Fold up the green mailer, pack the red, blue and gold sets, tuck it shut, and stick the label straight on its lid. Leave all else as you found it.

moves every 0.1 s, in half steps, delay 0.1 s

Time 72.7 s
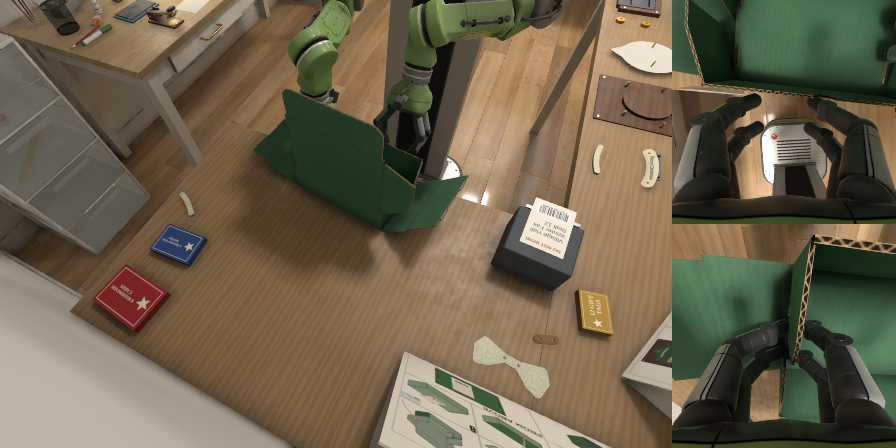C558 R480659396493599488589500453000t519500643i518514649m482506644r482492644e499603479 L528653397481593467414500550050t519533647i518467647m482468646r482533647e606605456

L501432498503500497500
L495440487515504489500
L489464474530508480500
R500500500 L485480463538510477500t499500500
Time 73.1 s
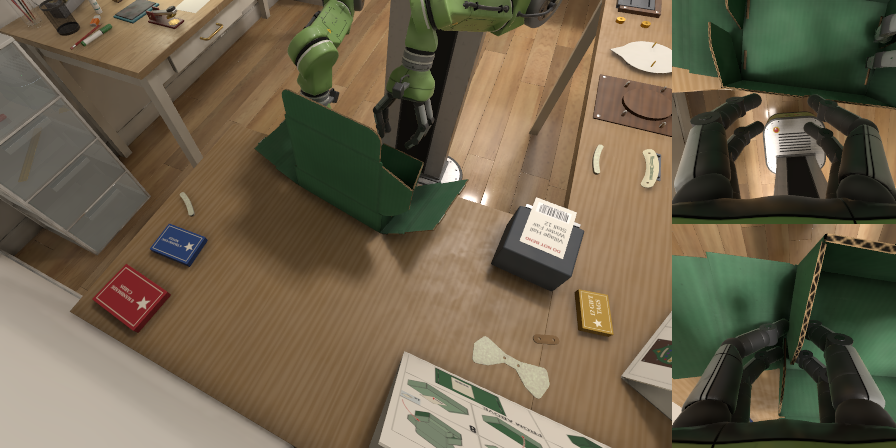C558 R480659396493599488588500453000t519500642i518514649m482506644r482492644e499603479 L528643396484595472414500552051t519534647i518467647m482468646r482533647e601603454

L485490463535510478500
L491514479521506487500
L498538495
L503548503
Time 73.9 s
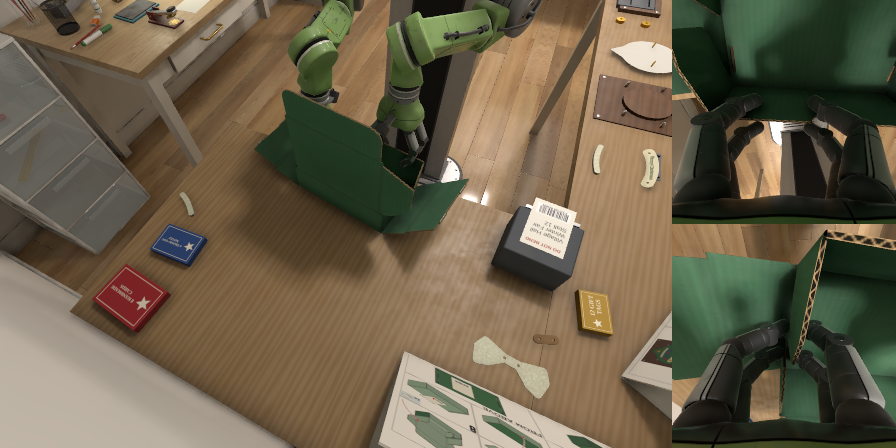C558 R480659396493599488589500453000t519500642i518514649m482506644r482492644e499603479 L526651392497600496417500556051t518533647i518467647m482468646r482533647e585601443

L504500528499484502500
L502498527500484500500
L502500522500486500500
R500508500 L498500510500492500500
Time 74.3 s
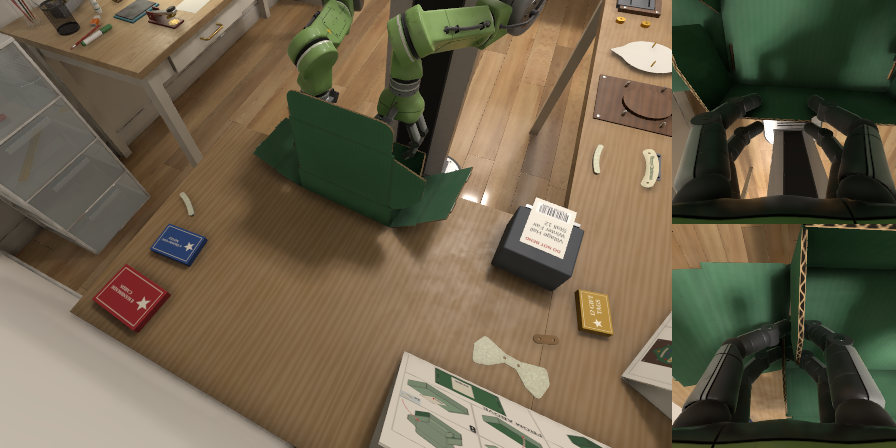C558 R480659396493599488589500454000t519502641i518514649m482506644r482492644e499603479 L526651397497600495412500547051t518533647i518467647m482468646r482533647e588602446

R500514500 L496500498
R501520503 L495498491
R501524503 L494500489
R499526502m500491496r500511495
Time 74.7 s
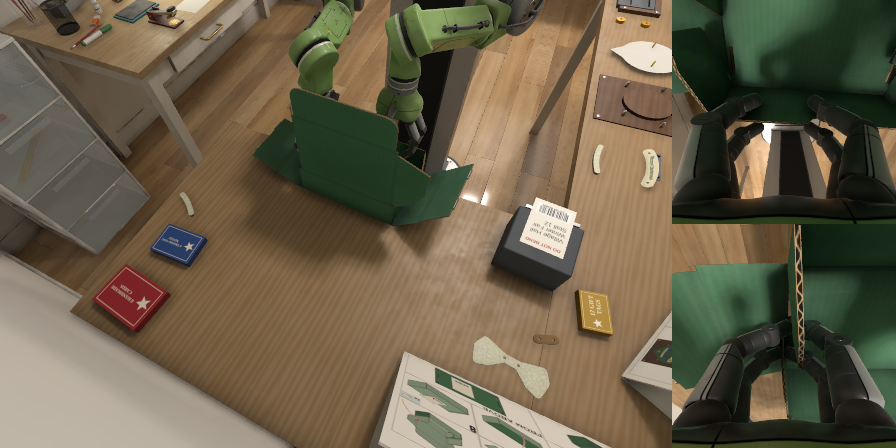C558 R480660396493599487589500453000t519503640i518512648m482506644r482492644e499604479 L526651397497600495411500545051t518533647i518467647m482468646r482533647e588602445

R498524504m500488494r500512494
hold
Rm500488494
Rm500488493
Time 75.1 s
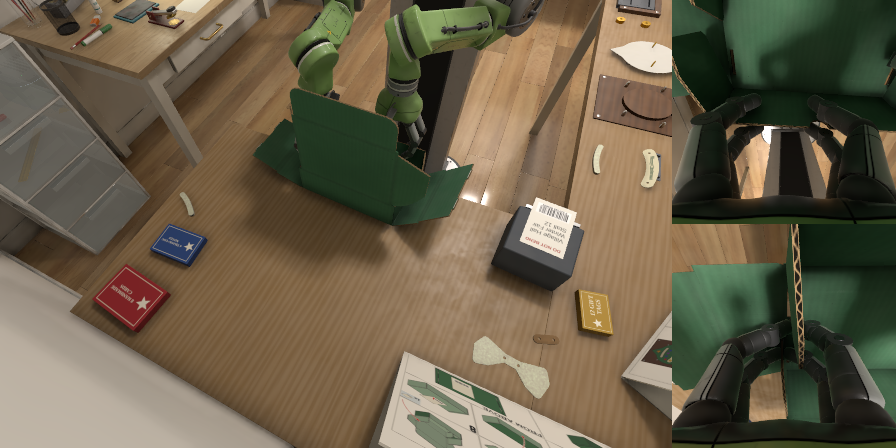C558 R480660395494599487588499453000t519503640i518511647m482505643r482491644e499604479 L526651396497600495411500545051t518533647i518467647m482468646r482533647e587602445

hold
L497500497
L495500496r500500499
hold
Rm500492498r500509498
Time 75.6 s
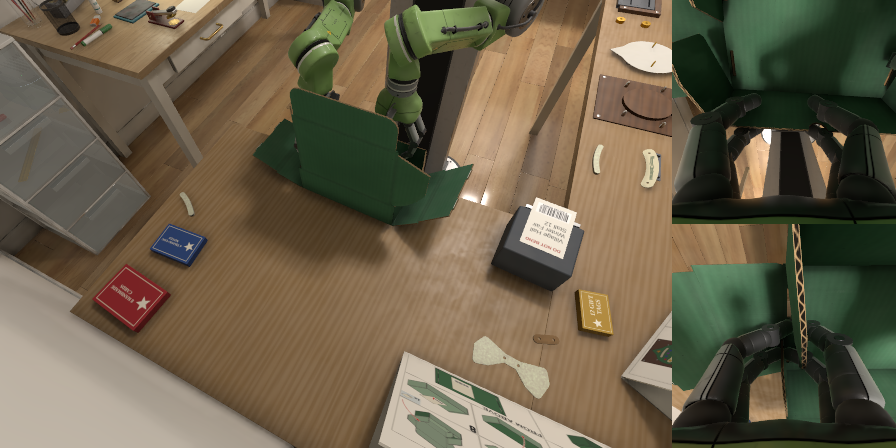C558 R480660395494599487588499453000t519503640i518511647m482505643r482492644e499604478 L525651396497600495411500545051t518533647i518467647m482468646r482532646e587602445

hold
Rm500492499
Rt500487507i500506500r500510497
Ri500506499m500490496r500512495
Rt500488506m500488494r500513494 Lr500502501
Rt500493503i500508501
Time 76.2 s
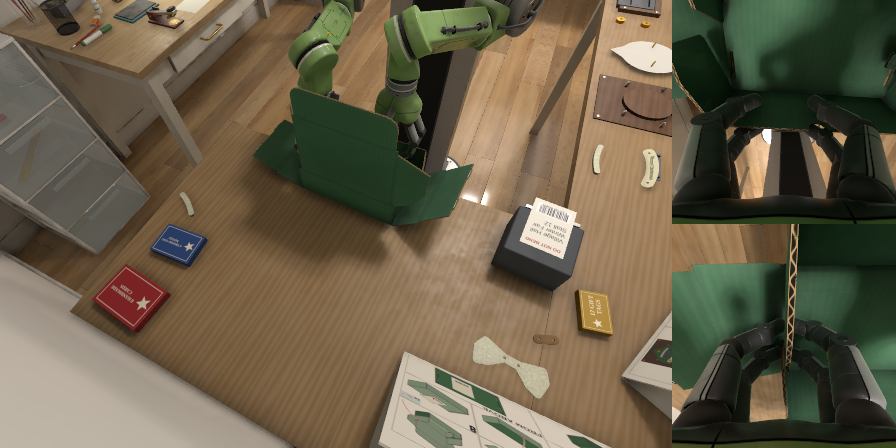C558 R480661395494599487588499453001t519496645i518513645m482506645r482492644e499604478 L525651396497600495411500545051t518533647i518467647m482468646r482532646e587602445

Rt499489504i500512503 L498500499
Rt499484505i500514504m500487494r500513494
hold
hold
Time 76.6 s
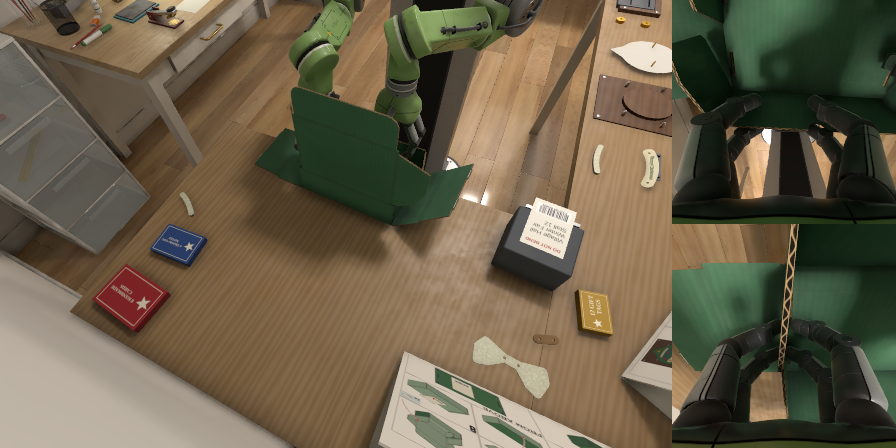C558 R480661396493599487588500453007t518493645i518516645m482506644r482492644e499604479 L525651396497600495411500545051t518533647i518467647m482468646r482533647e587602444

Rt501497502i500504503m500493496r500510496
Rm500489494r500512495
Rt501497503i500503503m500487494r500512494
Rt502496503m500487494r500513494
Rt502495504i500504503
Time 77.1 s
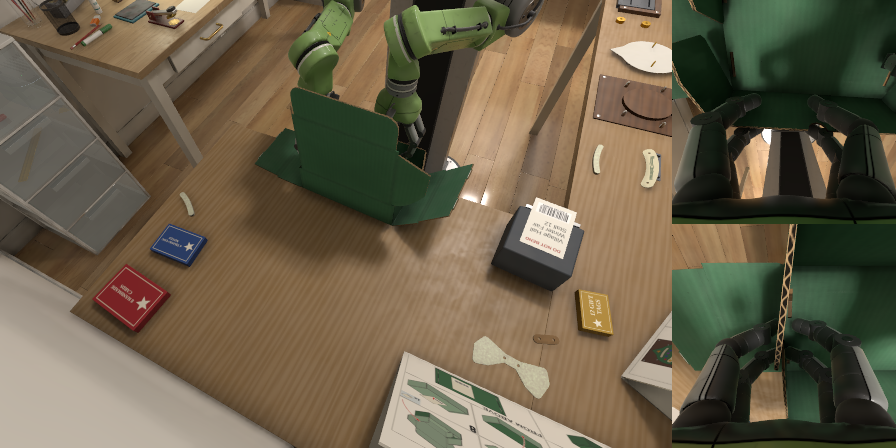C558 R480661395494599488589500454009t518492646i518516646m482506644r482492644e499604478 L525651395497600495411500545051t518533647i518467647m482468646r482533647e587602444

Rt502493503i500506503
hold
hold
L497500492500504500500
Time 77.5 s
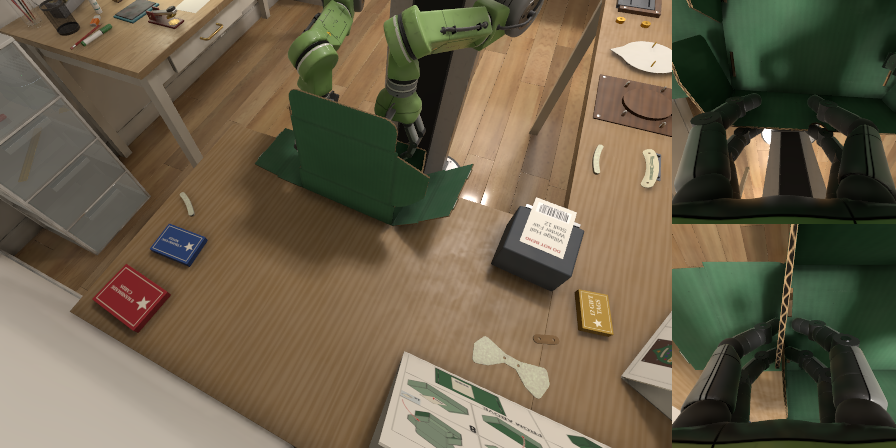C558 R480660395494599488589500454008t519492647i518516647m482506644r482492644e499604478 L525651396497600495411500545051t518533647i518467647m482468646r482533647e587602444

L495500485500508500500
L492500482
L491500481r500500499
L492500484
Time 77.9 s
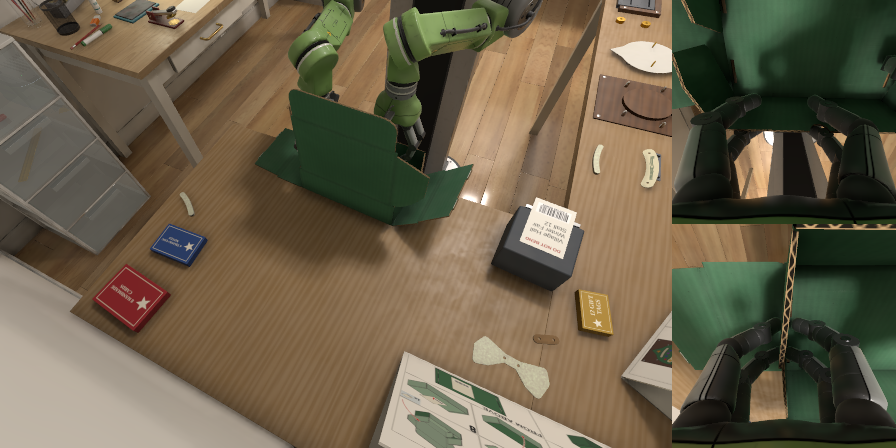C558 R480660395494599487589500454009t519492647i518516647m482506644r482492644e499604478 L524651393497600495413500548051t518533647i518467647m482468646r482534647e585602443

L492502488
L493502491
Lm500499501
hold
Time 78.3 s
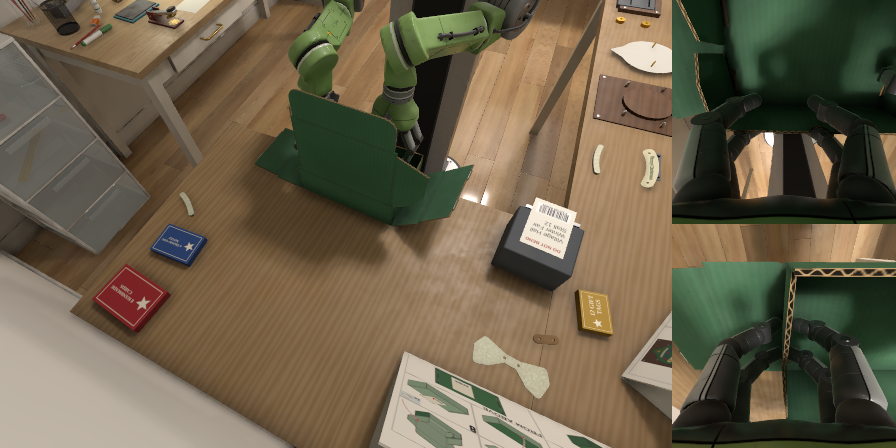C558 R480660395494599487589500454009t520491647i518516647m482506644r482492644e499604478 L523651391497600495412500548051t518533647i518467647m482467646r482533646e583601441

Lr500500501
hold
hold
R498516504509500495500
R498512504516500492500 Lm500500499
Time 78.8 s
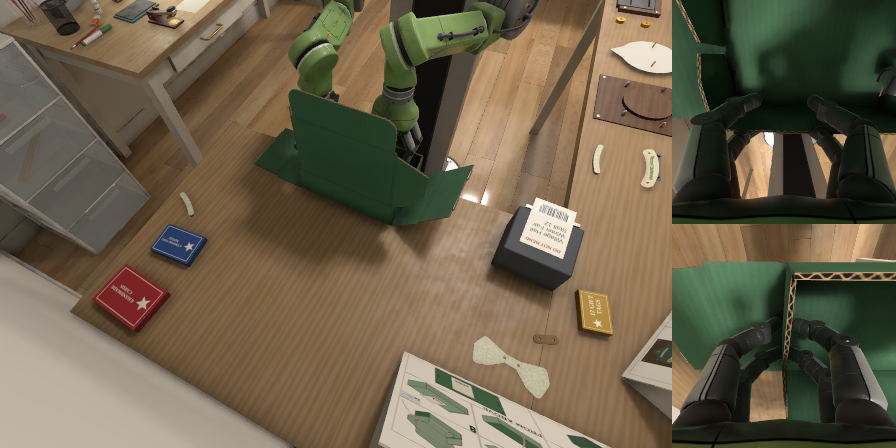C558 R480660395494599488589500454009t520491647i518516647m482506644r482492644e499604478 L523651390497600495412500548051t518533647i518467647m482466647r482533647e583601441

R498510504513500495500t498499499i500504501m500492496r500510496
Rt497500498i500506501m500488494r500511495
Rt496503497i500507501r500512495
Rt499501499i500508501m500487494r500512494
